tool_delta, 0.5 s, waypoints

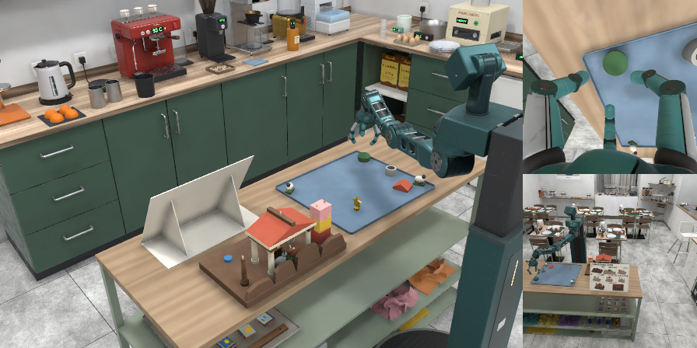R 410 998 2071, -8 99 9, -14 8 -99, 70, tips 0 -44 153, 38 22 153, -37 22 153. Base. Camera 1111, -2 49 87, 100 4 0

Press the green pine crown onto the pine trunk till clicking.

R514499538500500502501t500499500i500500500m500500500 B500500500
